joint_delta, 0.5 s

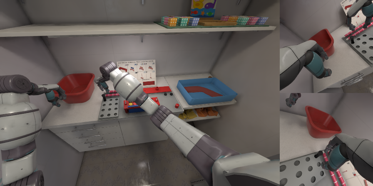R joints 58 -1 -43 81 30 -81 5, 749 196 1043, 2 -3 -100, 74 67 -1, 40, tips 21 27 153, 30 88 155, 5 88 154. L joints 29 29 15 113 33 -102 -1, 615 459 1092, -1 1 -100, -100 1 1, 43, tips 21 -26 153, 30 -89 155, 6 -90 154. Torso joints 564. Base. Head -8 42. Camera 116 -11 1551, 74 -10 -67, -14 -99 0

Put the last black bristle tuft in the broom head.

R549489419398552591543501t500500500i500500500m500501500 L501500501501501499500499t500500500i500500500m500500500 B500500500
